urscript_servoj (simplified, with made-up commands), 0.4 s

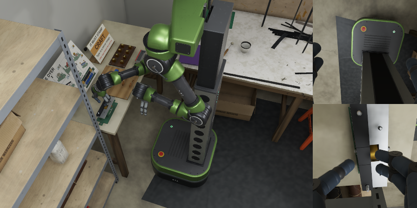R joints -50 26 70 -31 -71 -127, 505 195 887, -1 0 -100, -100 -1 1, 30, tips 0 -24 145, 12 23 147, -12 23 146. L joints -8 -39 137 40 -91 100, 222 132 902, 0 0 -100, 0 -100 0, 125, tips 0 71 145, 12 -71 147, -12 -70 147. Torso joints 692. Base. Camera -238 1089 2369, 23 -54 -81, -94 -34 -4
right: servoj([-0.8725, 0.4514, 1.2293, -0.5428, -1.2344, -2.2180])
right: rq_move(195)
right: set_thumb([0.000, -0.024, 0.145])
right: set_index([0.012, 0.023, 0.147])
right: set_middle([-0.012, 0.023, 0.146])
left: servoj([-0.1316, -0.6874, 2.3840, 0.6943, -1.5798, 1.7451])
left: rq_move(3)
left: set_thumb([0.000, 0.071, 0.145])
left: set_index([0.012, -0.071, 0.147])
left: set_middle([-0.012, -0.070, 0.147])
set_torso([0.692])
set_base([0.000, 0.000, 0.0000])

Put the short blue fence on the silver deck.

right: servoj([-0.8861, 0.3287, 1.4203, -0.5376, -1.2993, -2.2426])
right: rq_move(208)
right: set_thumb([0.000, -0.022, 0.145])
right: set_index([0.012, 0.021, 0.147])
right: set_middle([-0.012, 0.022, 0.146])
left: servoj([-0.1338, -0.6883, 2.3847, 0.6937, -1.5781, 1.7465])
left: set_thumb([0.000, 0.071, 0.146])
left: set_index([0.012, -0.070, 0.147])
set_base([0.000, 0.000, -0.0001])
